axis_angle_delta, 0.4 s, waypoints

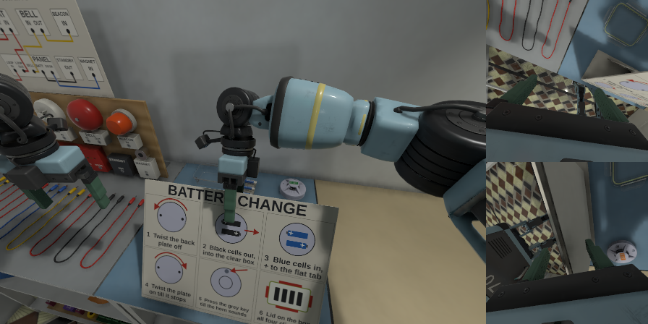R 449 20 230, -37 7 -93, 91 -18 -37, 69. L 435 346 260, -1 0 -100, 0 -100 0, 110. Base. Camera 169 0 567, 79 0 -61, 0 -100 0

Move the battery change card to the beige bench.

right position: 0.0 0.1 0.0; rotation: 0.02 1.00 -0.03 0.2; gripper: 2.1
left position: 0.0 0.0 0.0
base: 0.0 0.0 0.0
